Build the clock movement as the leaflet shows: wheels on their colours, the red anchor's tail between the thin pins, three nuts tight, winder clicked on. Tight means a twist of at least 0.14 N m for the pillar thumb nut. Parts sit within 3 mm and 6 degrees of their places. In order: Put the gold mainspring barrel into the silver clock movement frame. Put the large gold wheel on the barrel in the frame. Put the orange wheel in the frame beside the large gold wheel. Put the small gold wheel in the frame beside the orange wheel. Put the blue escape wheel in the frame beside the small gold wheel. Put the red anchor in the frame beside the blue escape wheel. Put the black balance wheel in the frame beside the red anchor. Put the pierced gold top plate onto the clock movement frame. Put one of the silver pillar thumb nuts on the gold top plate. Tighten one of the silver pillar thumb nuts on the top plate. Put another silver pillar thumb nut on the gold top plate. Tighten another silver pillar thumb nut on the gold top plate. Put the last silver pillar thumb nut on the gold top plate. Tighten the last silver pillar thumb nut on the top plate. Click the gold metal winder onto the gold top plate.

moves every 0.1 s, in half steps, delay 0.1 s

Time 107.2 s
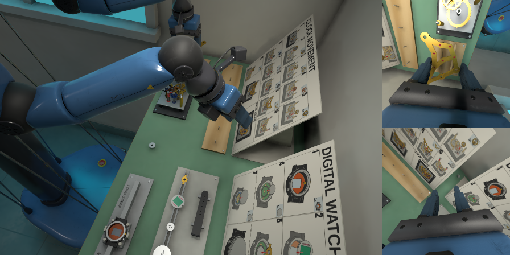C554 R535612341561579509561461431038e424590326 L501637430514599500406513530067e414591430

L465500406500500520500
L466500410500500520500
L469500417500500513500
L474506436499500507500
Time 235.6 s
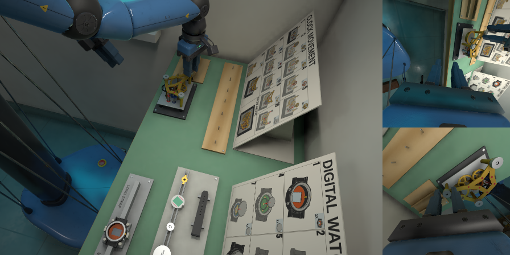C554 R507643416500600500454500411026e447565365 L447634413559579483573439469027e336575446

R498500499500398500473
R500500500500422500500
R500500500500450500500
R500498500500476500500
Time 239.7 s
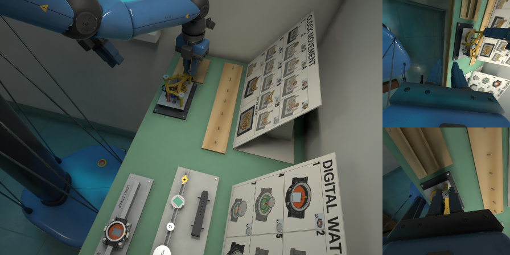C554 R507643416500600500584500445017e448564366 L447634413559579483573439469027e336575446

hold
hold
hold
hold
R500500500
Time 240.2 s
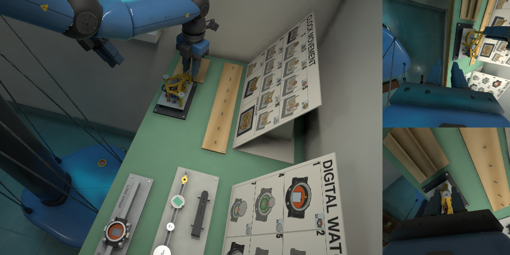C554 R507643416500600500580500440026e448564366 L447634413559579483573439469027e336575446

hold
hold
hold
R500498500500454500500
R500498500501408498500
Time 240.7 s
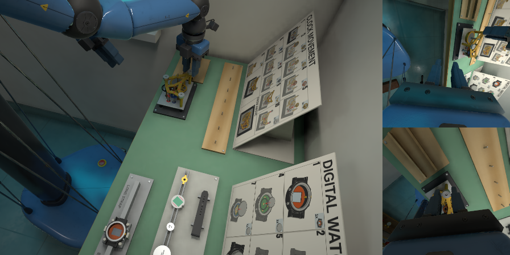C554 R507643416500600500583500444026e448564366 L447634413559579483573439469027e336575446

R500500500501392498500
R498500499500392500500
R498500499500392500500
R500500500500392500500
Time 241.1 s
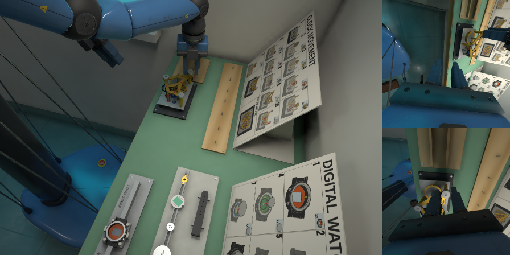C554 R507643416500600500595500531026e447565365 L447634413559579483573439469027e336575446

R500500500500392500500
R500498500500392500500
R498500499500394500500
R500500500500392500500
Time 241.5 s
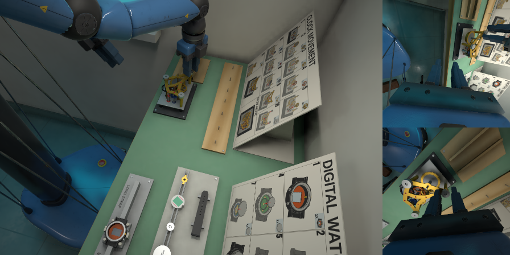C554 R507643416500600500551500586026e447565365 L447634413559579483573439469027e336575446

R500500500500392500500
R500498500500392500500
R500500500500392500500
R500500500500392500500
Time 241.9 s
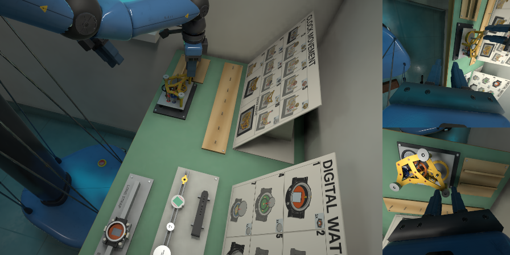C554 R507643416500600500471500596026e448564366 L447634413559579483573439469027e336575446

R500500500498392499500
R500498500498392499500
R498498499500392500500
R500498500500392500500
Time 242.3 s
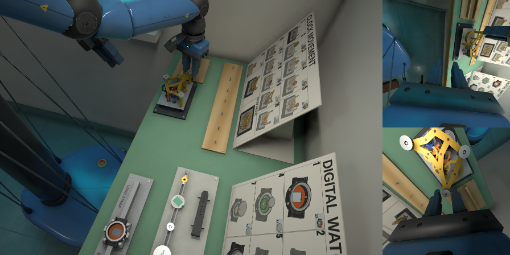C554 R507643416500600500410500544026e447565366 L447634413559579483573439469027e336575446

R500500500500392500500
R500500500500392500500
R498500499500392500500
R500500500500392500500
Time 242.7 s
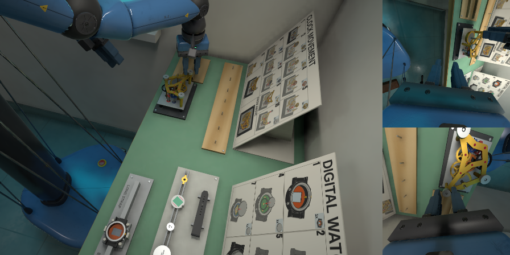C554 R507643416500600500411500455026e447565366 L447634413559579483573439469027e336575446

R500500500500392500500
R500500500500392500500
R500500500500392500500
R500498500500396500473
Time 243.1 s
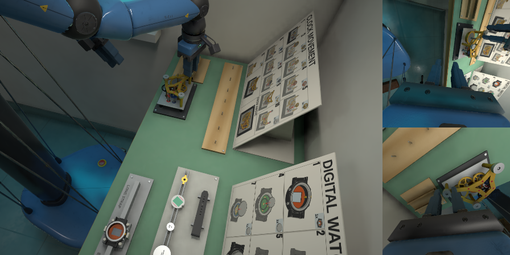C554 R507643416500600500463500407026e448564366 L447634413559579483573439469027e336575446

R500498500500422500500
R500500500500452500500
R500500500500478500500
hold
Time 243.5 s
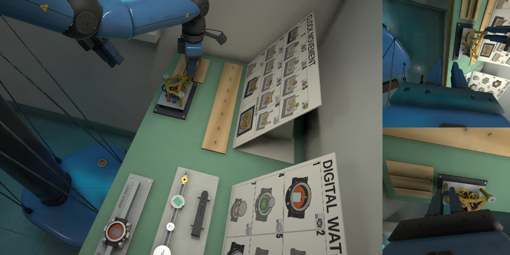C554 R507643416500600500514500401018e448564366 L447634413559579483573439469027e336575446

hold
hold
hold
R500500500501546498500
R500500500501592498500
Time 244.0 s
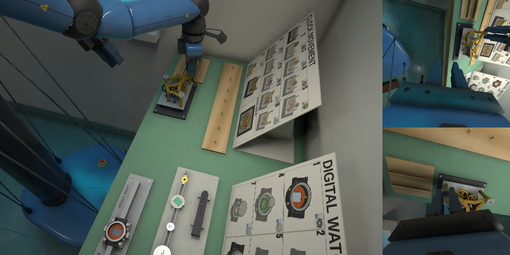C554 R507643415500600500510500400017e447565366 L447634413559579483573439469027e336575446

R499500502500608500500
R500500503500608500500
R500500503500610500500
R500500503500610500500
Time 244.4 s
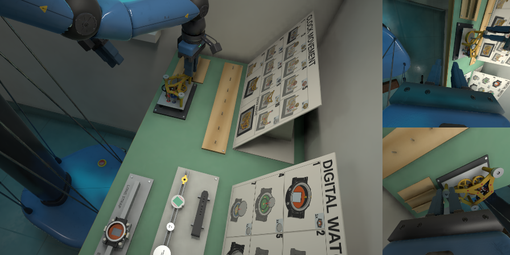C554 R507643415500600500426500432017e448564366 L447634413559579483573439469027e336575446

R500500503500608500500
R500500503500608500500
R500500503500610500500
R500500503501610498500
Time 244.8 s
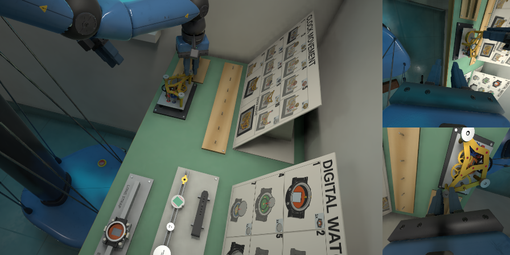C554 R506643415500600500400500498017e448564366 L447634413559579483573439469027e336575446

R502500504501610498500
R502500504500610500500
R503500502500610500500
R503500502501608498500
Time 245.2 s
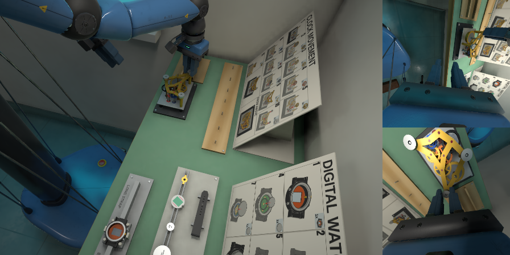C554 R506643415500600500432500573017e448564366 L446634413559579483573439469027e336575446

R503500502501608498500
R503500502500610500500
R503500502500610500500
R503500502501610498500
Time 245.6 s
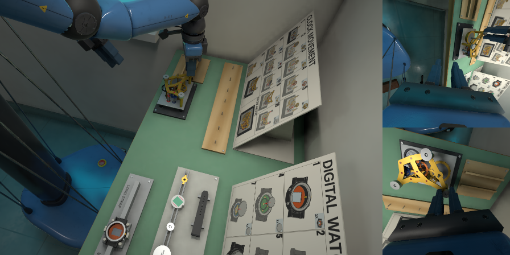C554 R506643416499600500518500598017e448564366 L446634413559579483573439469027e336575446

R503500502501610498500
R503500502500604500500
R503500500500578500500
R503500500498550499500
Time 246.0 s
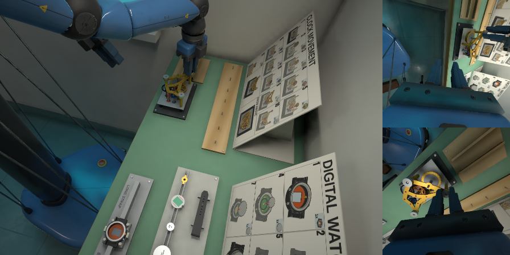C554 R506643416499600500576500565017e448564366 L446634413559579483573439469027e336575446

R503500500498526499500
hold
hold
R502500501501514498500
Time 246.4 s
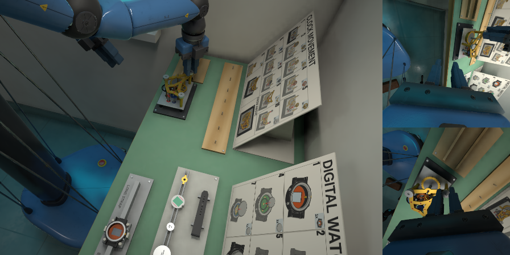C554 R506643416500600499585501552017e448564366 L446634413559579483573439469027e336575446

R502500501501528498500
R502500501500534500500
R503500500500532500500
R503500500501522498500
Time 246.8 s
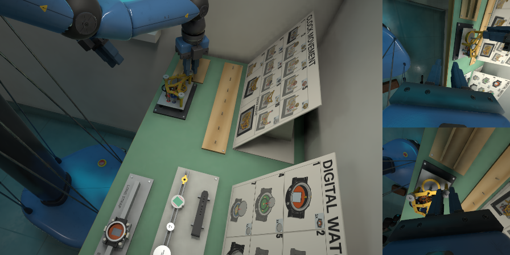C554 R506643416500600500594500535017e448564366 L447634413559579483573439469027e336575446

hold
hold
R502500501500502500510
hold
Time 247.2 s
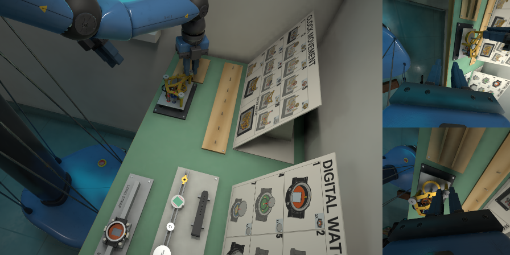C554 R506643416500600500596500529017e448564366 L447634413559579483573439469027e336575446

R502498501
hold
hold
hold
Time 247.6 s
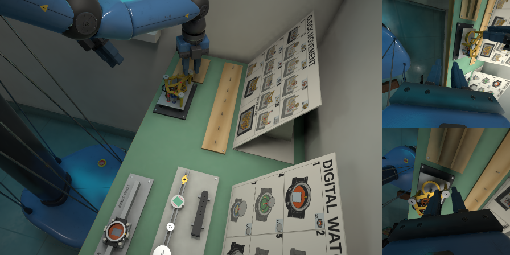C554 R507643416500600500596500529027e448564366 L447634413559579483573439469027e336575446

hold
hold
hold
R500502497
hold
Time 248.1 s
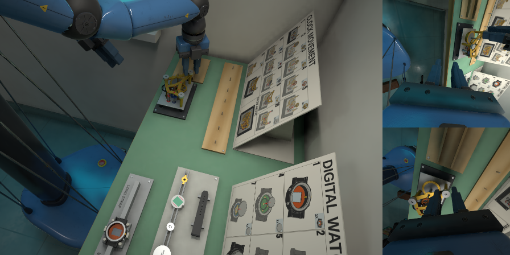C554 R507643416500600500596500529027e447565365 L447634413559579483573439469027e336575446

R500500500
hold
hold
R500480497
R497460490
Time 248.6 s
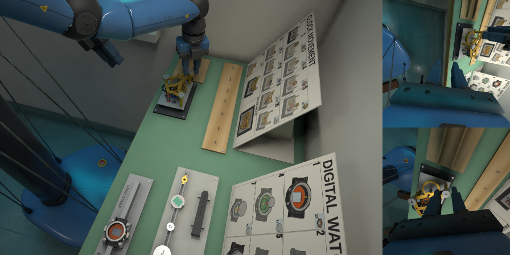C554 R507641415500600500596500529027e447565365 L447634413559579483573439469027e336575446

R495460458500506497500
R489468423501512496500
R487484400503516492500
R487498390505520491500
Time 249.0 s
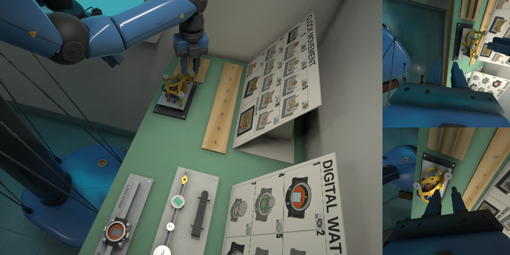C554 R505634401504600502598496521027e438578353 L447634413559579483573439469027e336575445

R487504388505524491500
R487504390505528491500
R487506393506528489500
R487506390506528489500
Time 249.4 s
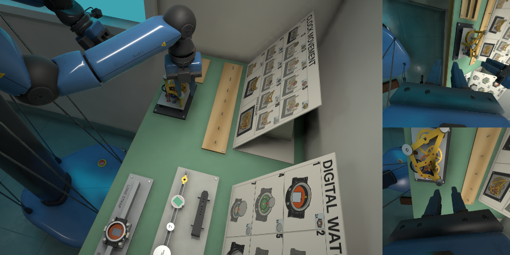C554 R502635377512599505599488501027e425588337 L447634413559579483573439469027e336575445

R485504389507528491500
R484502391509528489500
R482502394509528489500
R480504393510528490500
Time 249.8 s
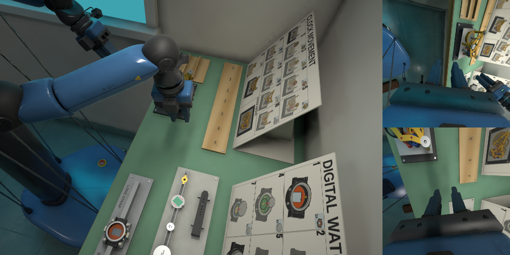C554 R499636353521597508596481479027e411593326 L447634413559579483573439469027e336575445

R479504394510526490500
R476502395510526490500
R475500396510526490500
R474500398512528491500
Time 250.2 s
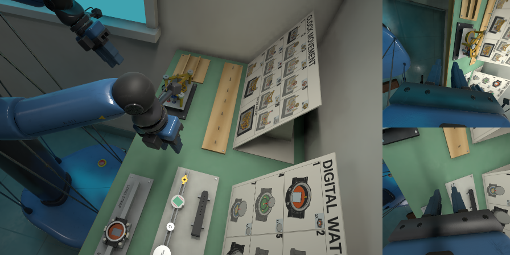C554 R494636330530595512588477459027e397594322 L447634413559579483573439469027e336575445

R470502395512528491500
R469502397512526491500
R466500397513526493500
R465500399513526493500
